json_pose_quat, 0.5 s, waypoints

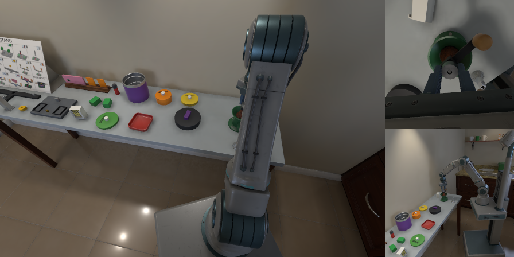R 520 -268 953, 1 -1 -100, -91 -41 -1, 28. Base. Head -15 51. Camera -3 130 1515, 61 -16 -78, -26 -97 0
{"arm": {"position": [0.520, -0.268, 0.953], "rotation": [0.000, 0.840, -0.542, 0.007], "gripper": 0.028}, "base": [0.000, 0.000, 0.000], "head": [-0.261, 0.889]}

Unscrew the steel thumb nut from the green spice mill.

{"arm": {"position": [0.519, -0.269, 0.953], "rotation": [0.004, 1.000, -0.014, 0.000], "gripper": 0.000}, "head": [-0.260, 0.887]}
